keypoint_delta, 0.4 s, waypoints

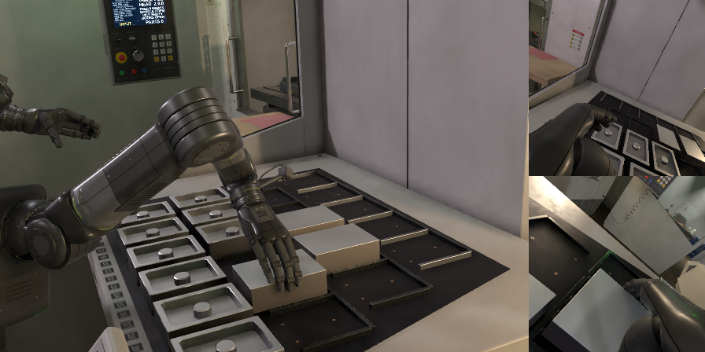R -8 500 1006, 5 99 -9, 45 -10 -89, 96, tips 19 -8 123, 20 116 118, 4 111 124, -13 111 120, -28 103 102. L -471 277 1366, 76 49 -43, -55 12 -83, 96, tips 15 12 123, 21 -106 124, 4 -106 125, -13 -107 122, -28 -104 102. Camera 1373, -2 29 96, 100 7 0

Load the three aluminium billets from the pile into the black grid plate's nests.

R498481501503501495499500503t497533500i500477507m501484501r501492502l500501501 L499500500501501500501501500
